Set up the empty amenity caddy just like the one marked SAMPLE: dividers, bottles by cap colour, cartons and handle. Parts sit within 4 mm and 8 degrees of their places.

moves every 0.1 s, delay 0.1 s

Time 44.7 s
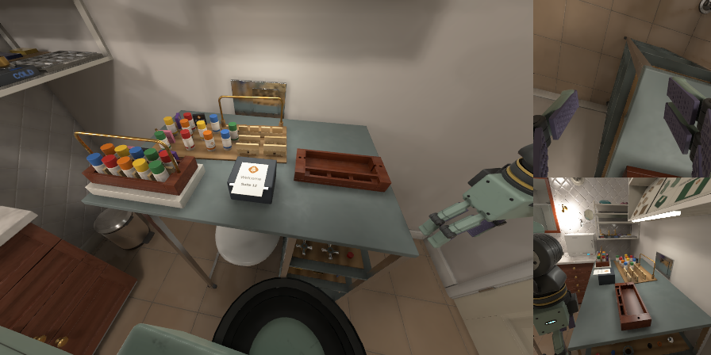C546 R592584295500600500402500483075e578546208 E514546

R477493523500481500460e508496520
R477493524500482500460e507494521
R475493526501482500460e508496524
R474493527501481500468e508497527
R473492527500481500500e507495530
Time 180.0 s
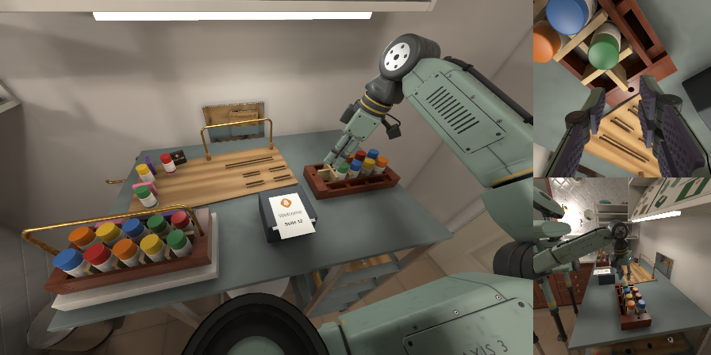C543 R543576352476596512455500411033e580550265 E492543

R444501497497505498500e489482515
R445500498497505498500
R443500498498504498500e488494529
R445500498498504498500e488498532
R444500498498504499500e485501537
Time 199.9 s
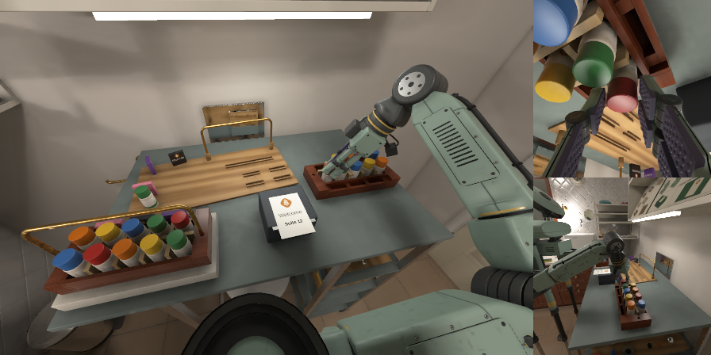C543 R548582351459590514469501405033e585568262 E492543

R496481499e497485503
R487486498
R475492496499501499500
R463498494498503498500e498491502
R453500492497505497506e496484504
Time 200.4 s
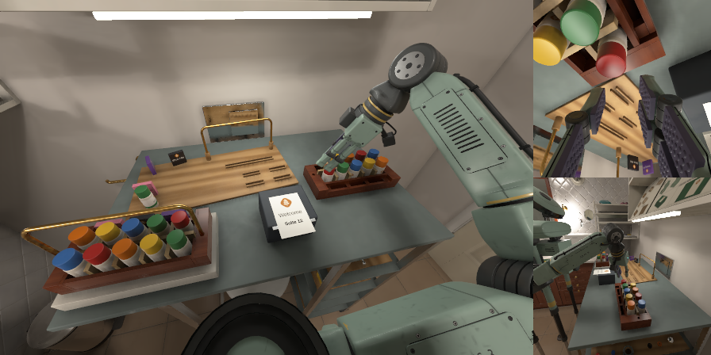C543 R537576349461591514467500406033e584562264 E492543

R449500491496506496500e494481508
R448500491495507495500e491476512
R449500492495507495500e488474515
R448499492496506496500e486473517
R447499491496506496500e485481525
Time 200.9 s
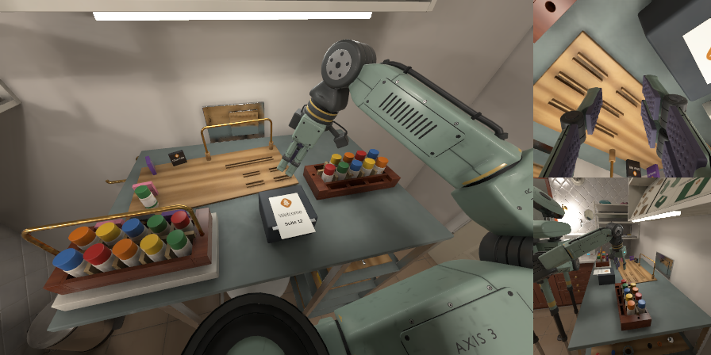C543 R510576344471595511456496410039e579549270 E492543

R448499491496506496500e485490533
R449500492497506496500e483497540
R447499492497506496500e479498544
R447500491497506497500e474494542
R449500491497506497500e470492540
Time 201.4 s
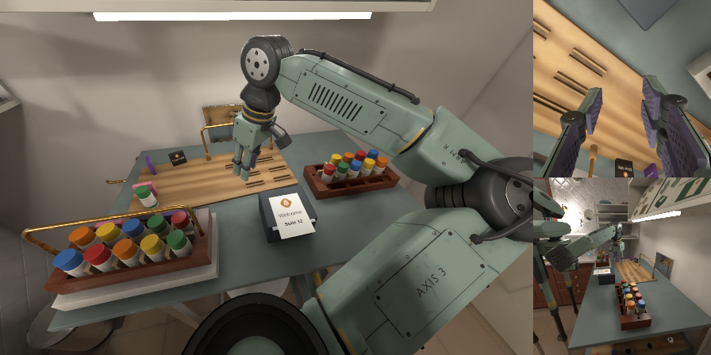C543 R482576340480598507445495416039e568544291 E492543

R448500491497506496500e464492542
R449501492497506496500e460497543
R447501492497506496500e454499544
R449500491498506495500e451495537
R447500491498507495500e446495534
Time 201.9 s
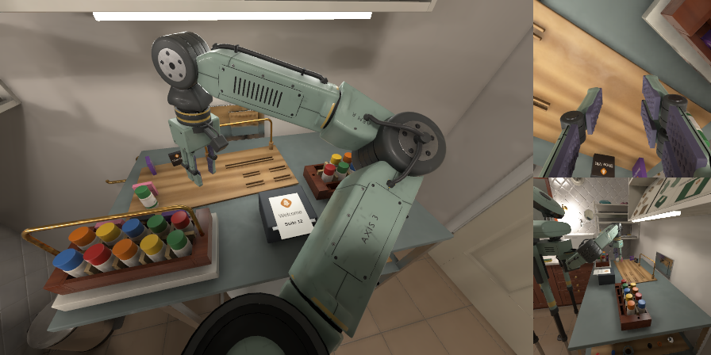C543 R453576335489599504436496424039e544541313 E492543

R448500491498507495500e444496530
R448500491497507495500e442493523
R448500491498507495500e441499521
R454500492499505497500e448501515
R462501494499503498500
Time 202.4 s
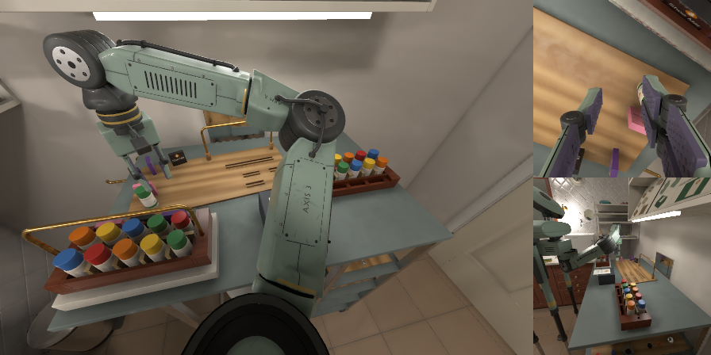C543 R426576330499600500427500432039e513539326 E492543

R475503496
R486505498
R494504499
hold
hold
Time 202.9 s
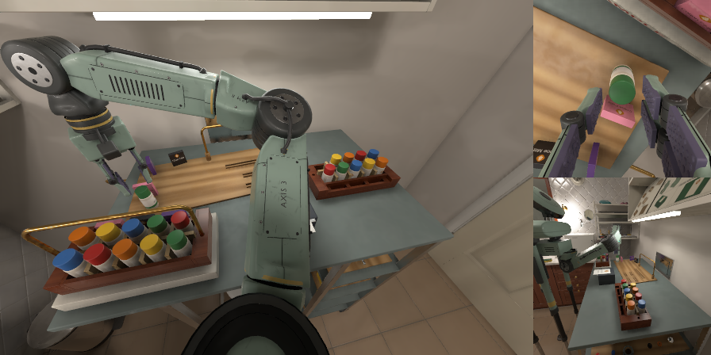C543 R418577329500600500426500433039e505539327 E492543

hold
hold
R499504502
R498509503500501500500
R499514502
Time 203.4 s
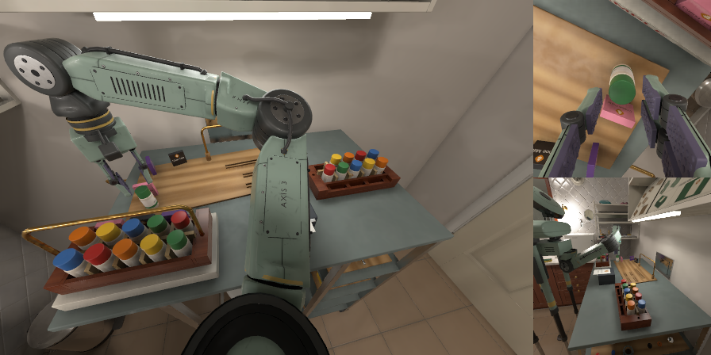C543 R418579330500600500425500433039e505540328 E492543

R500517501500500500484
R500515500
R500511500
R500506500
R500503500
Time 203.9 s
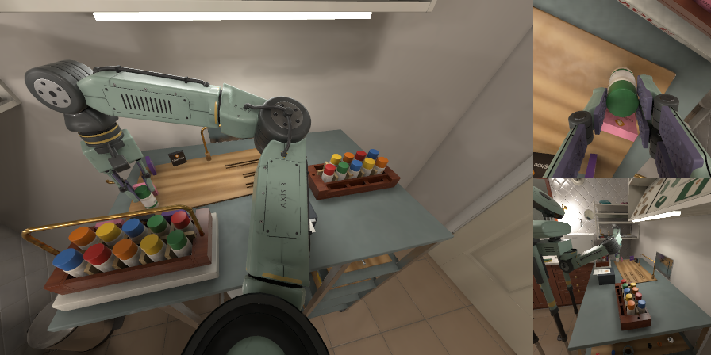C543 R418585330500600500425500433028e506543329 E492543

hold
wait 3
R500497500e501496498
R501491501e501492496
R508487502
R517488504500501500500
